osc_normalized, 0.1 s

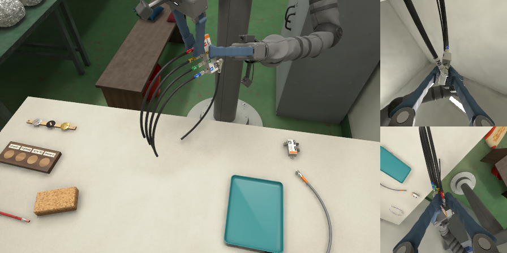R 652 -82 334, -13 12 -98, -65 -76 0, 10. L 628 -47 307, 58 -73 36, 56 68 48, 16. Camera 1228 13 753, -61 -13 -78, -16 99 -4

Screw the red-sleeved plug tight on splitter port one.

[0.000, 0.000, 0.000, 0.000, 0.000, 0.000, 1.00, 0.000, 0.000, 0.000, 0.000, 0.000, 0.000, 1.00]
